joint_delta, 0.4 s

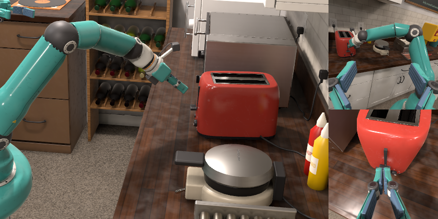R joints -3 26 90 105 -33 72, 676 -309 155, 71 -29 -64, -38 -93 0, 1. L joints -11 -28 132 71 55 91, 291 44 376, 33 -94 -7, -93 -33 16, 96. Torso joints 515. Camera -481 -1544 824, 60 69 -41, 76 -64 4

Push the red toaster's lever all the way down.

R441394583533443490563 L500500500500499500500
